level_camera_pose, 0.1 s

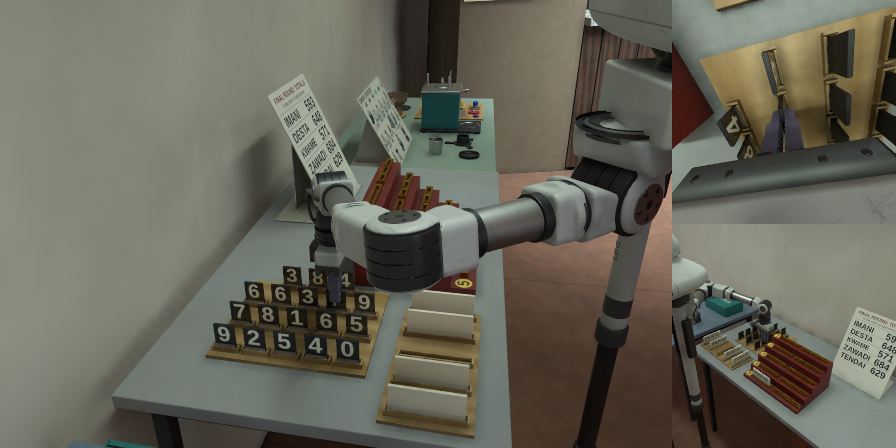R -25 609 966, 0 100 0, -23 0 -97, 5. Base. Camera 664, -2 43 90, 100 4 0
R494652492500600500477500403005 B500500500

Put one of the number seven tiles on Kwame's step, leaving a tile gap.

R494648492500600500477500403000
